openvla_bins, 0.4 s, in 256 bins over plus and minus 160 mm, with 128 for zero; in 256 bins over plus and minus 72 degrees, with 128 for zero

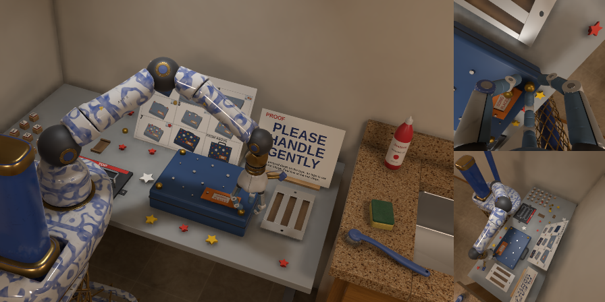R 66 167 1549, -10 77 64, -34 58 -75, 32, tips 0 -24 147, 21 12 146, -21 12 147. Base. Camera 1215, 9 -77 -63

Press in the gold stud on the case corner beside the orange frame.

127 136 134 128 128 128 57 128 128 128 128 128 128 128 128 128 128 128 128
